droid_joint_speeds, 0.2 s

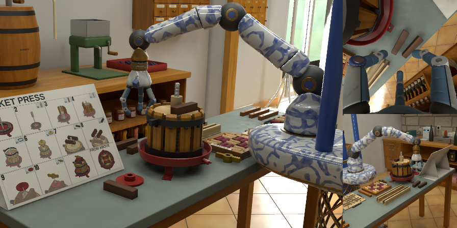R joints -17 48 16 66 -13 67 30, 582 256 152, -1 0 -100, 100 6 -1, 62, tips 0 -39 146, 34 20 147, -34 20 146. Torso joints 520. Base. Camera -482 1504 572, 57 -78 -25, -80 -60 4

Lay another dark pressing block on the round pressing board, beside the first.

[-0.03, 0.28, -0.08, 0.21, -0.05, -0.50, 0.05, 0.56, 0.000, 0.000, 0.000, 0.000, 0.000, 0.000, 0.000, 0.000, 0.000, 0.000, 0.000, 0.000, 0.00]
